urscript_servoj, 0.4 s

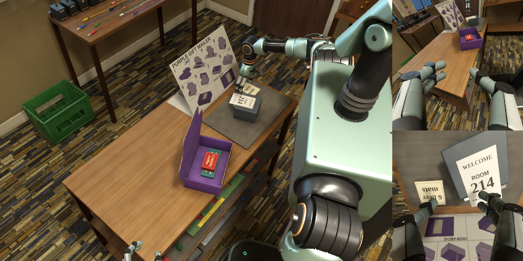R joints -12 64 67 70 -69 -89, 331 -661 945, 0 0 -100, 38 92 0, 77, tips 0 -48 145, 12 46 146, -12 47 146. L joints 9 31 75 97 -92 -20, 467 247 1037, 7 -91 -41, -97 4 -24, 44, tips 0 31 145, 12 -30 147, -12 -30 147. Torso joints 898. Base. Camera 232 530 2010, 18 -61 -77, -96 -28 0
servoj([-0.2124, 1.1169, 1.1754, 1.2250, -1.2025, -1.5596]) # right
rq_move(99) # right
set_thumb([0.000, -0.048, 0.145]) # right
set_index([0.012, 0.046, 0.146]) # right
set_middle([-0.012, 0.047, 0.146]) # right
servoj([0.1546, 0.5451, 1.3098, 1.6888, -1.5995, -0.3557]) # left
rq_move(166) # left
set_thumb([0.000, 0.031, 0.145]) # left
set_index([0.012, -0.030, 0.147]) # left
set_middle([-0.012, -0.030, 0.147]) # left
set_torso([0.898])
set_base([0.000, 0.000, 0.0000])

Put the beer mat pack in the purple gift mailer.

servoj([-0.1945, 1.1055, 1.1478, 1.2211, -1.2062, -1.5842]) # right
rq_move(98) # right
set_index([0.012, 0.047, 0.146]) # right
servoj([0.1468, 0.5419, 1.3321, 1.6835, -1.5921, -0.3420]) # left
rq_move(164) # left
set_thumb([0.000, 0.032, 0.145]) # left
set_index([0.012, -0.031, 0.147]) # left
set_middle([-0.012, -0.031, 0.147]) # left
set_base([-0.006, -0.044, 0.0029])
